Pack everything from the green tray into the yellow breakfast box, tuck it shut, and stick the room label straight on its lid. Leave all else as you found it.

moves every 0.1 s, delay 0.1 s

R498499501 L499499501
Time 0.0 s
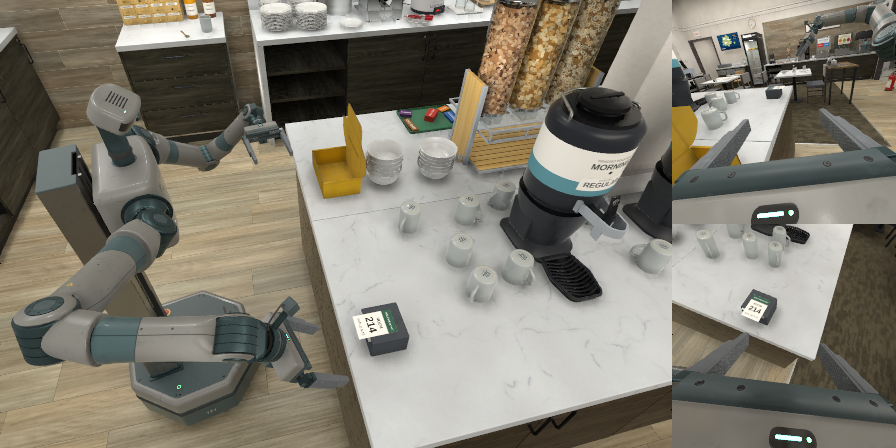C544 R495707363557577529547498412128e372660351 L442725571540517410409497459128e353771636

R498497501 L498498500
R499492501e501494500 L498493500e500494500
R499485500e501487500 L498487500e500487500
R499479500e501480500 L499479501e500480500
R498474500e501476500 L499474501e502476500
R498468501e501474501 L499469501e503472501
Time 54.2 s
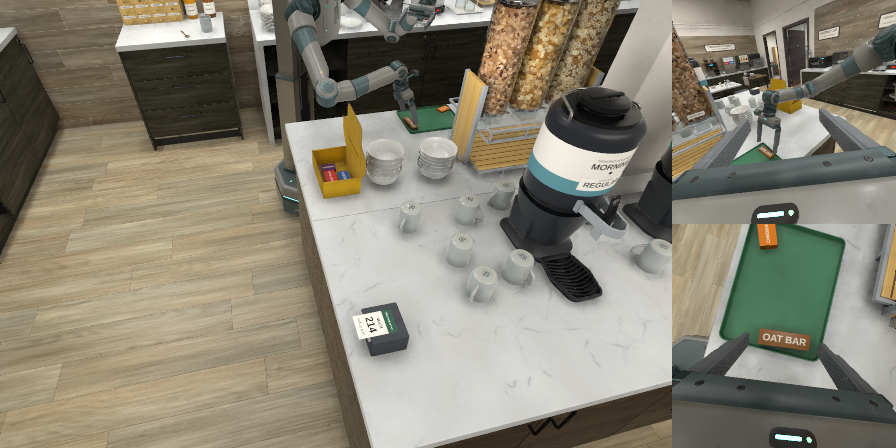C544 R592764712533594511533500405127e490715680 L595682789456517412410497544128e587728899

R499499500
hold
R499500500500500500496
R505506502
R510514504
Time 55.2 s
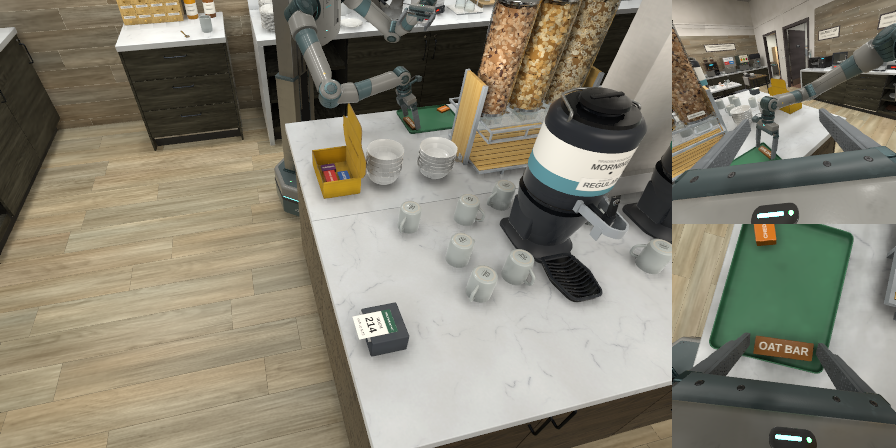C544 R597773713532594511533500406123e493718684 L595682789456517412410497544128e587728899

R500502501500500500483
hold
hold
hold
R499496500
R498483500
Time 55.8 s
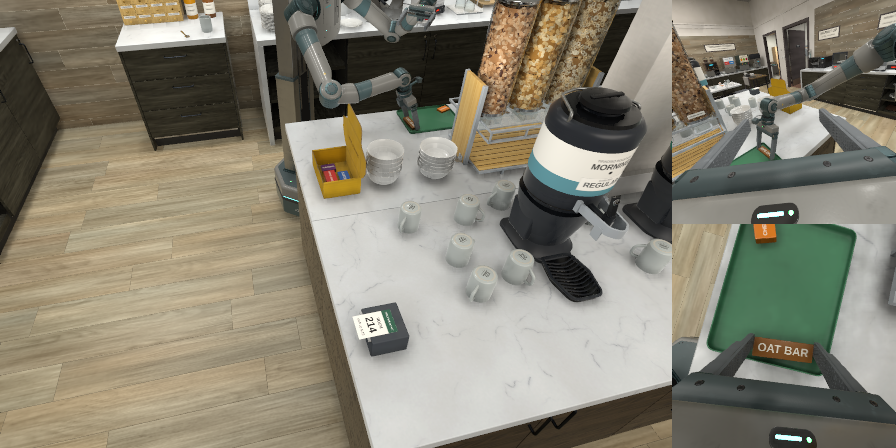C544 R597773713532594511533500406108e494718684 L595682789456517412410497544128e587728899

R493469500
R475466502501501500500
R454472504502501502500
R436482504
R428488503502501503500
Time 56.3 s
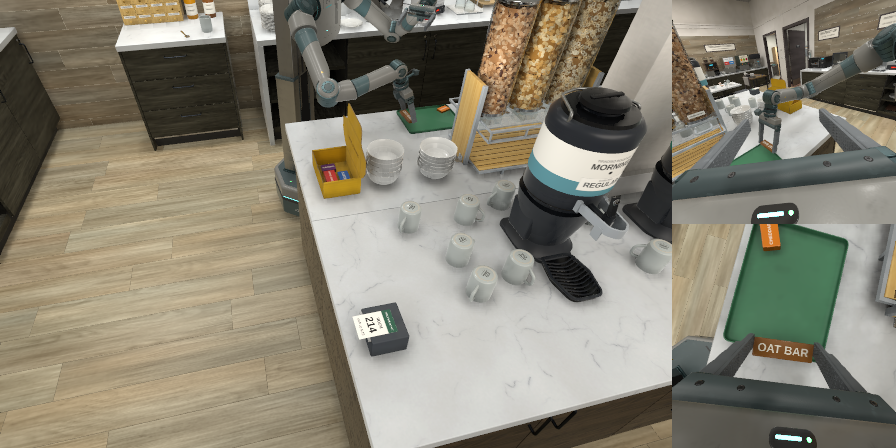C544 R587762714531594512532502405108e484714678 L595682789456517412410497544128e587728899

R423492498502501503500
R423492492503501503500
R424491485
R425491480502500503500
R427490475502501503500
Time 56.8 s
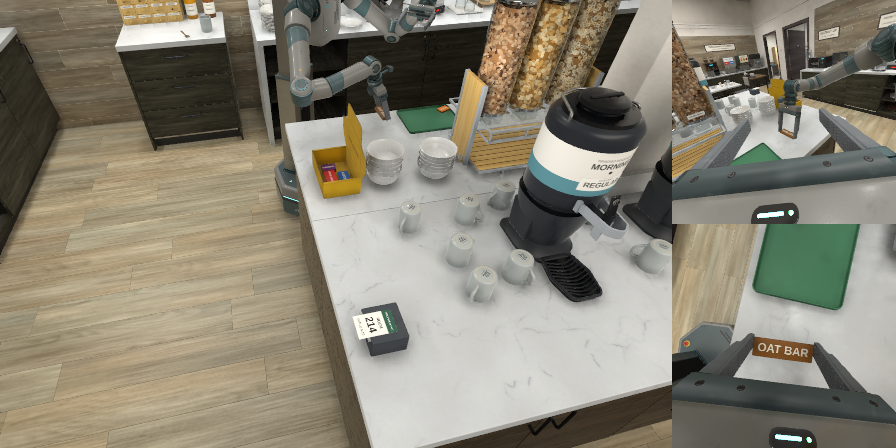C544 R556758712529595514530505405108e459708670 L595682789456517412410497544128e587728899

R429489471502501503500
R431488466502501502500
R433487463
R435487460501501502500
R438486457
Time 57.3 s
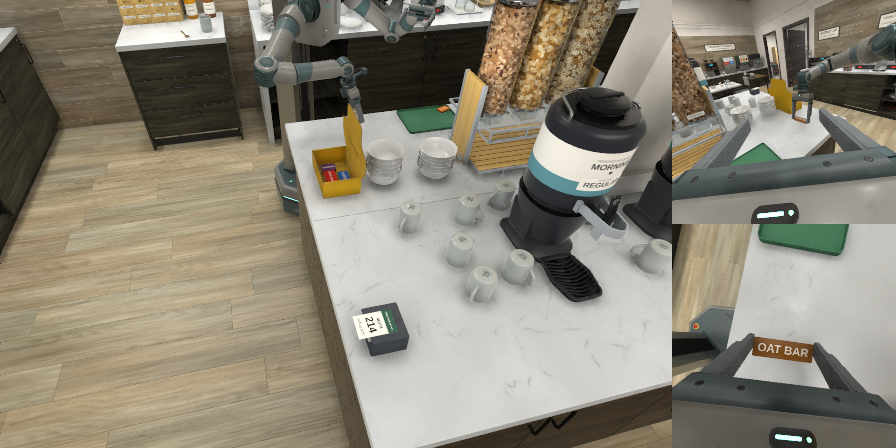C544 R524754698526595516529508405108e425679665 L595682789456517412410497544128e587728899

R441487453
R444486450500501501500
R447487446e480437519
R451487443
R455488440499501500500
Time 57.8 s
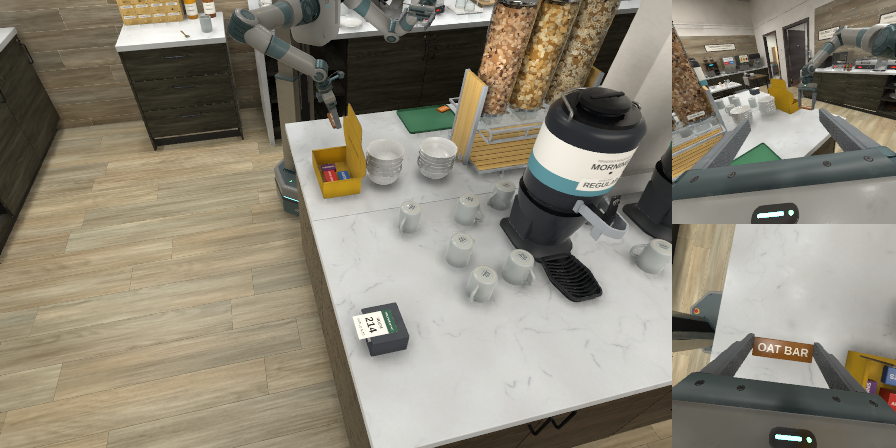C544 R498748676525595517527510404108e409638671 L595682789456517412410497544128e587728899

R459489437499501500500
R465490434499501499500
R471492431498501499500
R482494428498501499500
R493497427498501499500
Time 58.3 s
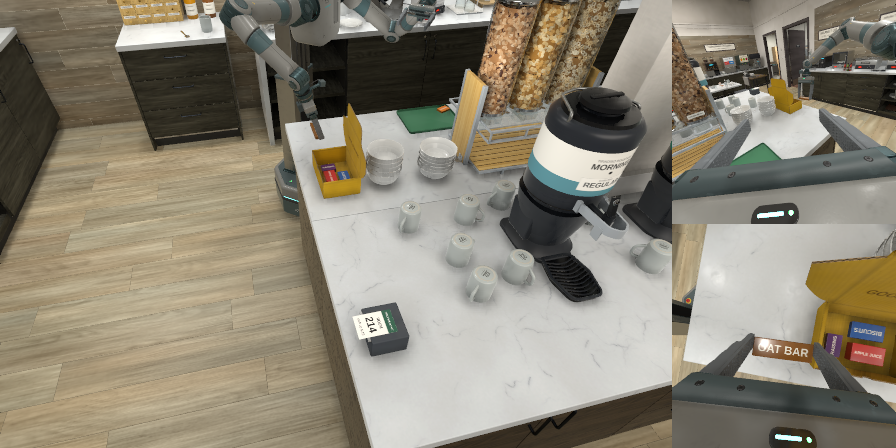C544 R480744646527595516526508404108e403632676 L595682789456517412410497544128e587728899

R509501429498502499500
R523505432497502499500
R538510440497502499500
R549513448497501498500
R555516461497502498500
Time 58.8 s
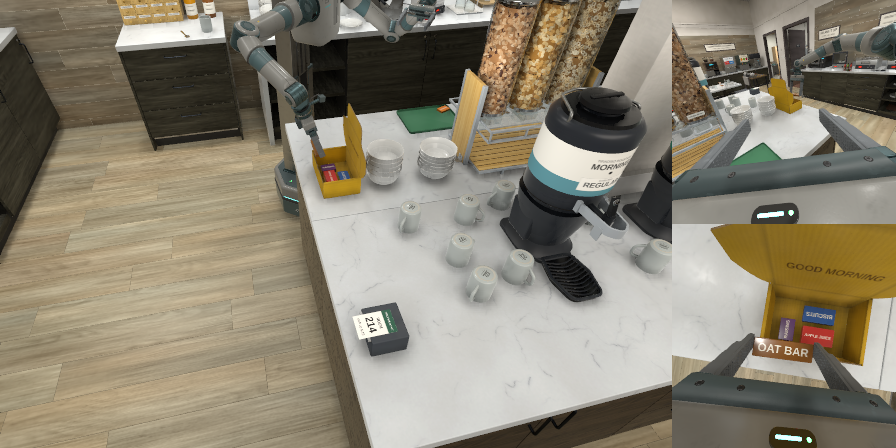C544 R485745614529595513524506403108e413654667 L595682789456518412410497544128e587728899

R555515471497502498500
R543511483496501498500
R529506491
R514502496497500499500
hold
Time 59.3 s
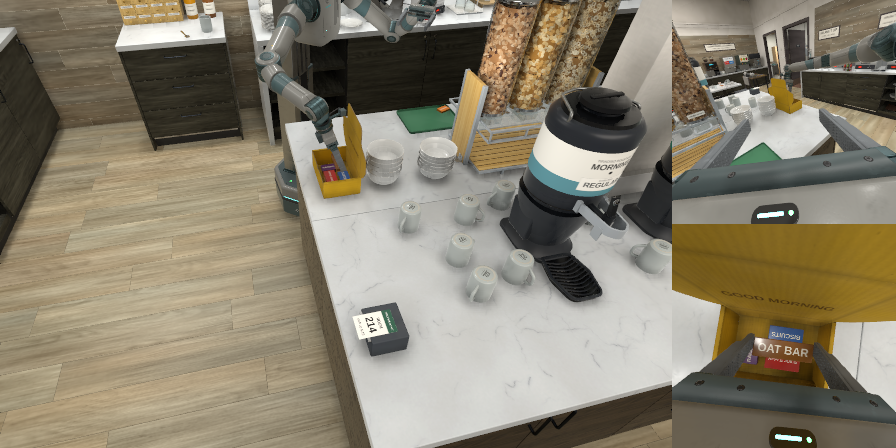C544 R506751600533594509523502403108e434679662 L595682789456517412410497544128e587728899

hold
R500499502499501500500
hold
hold
hold
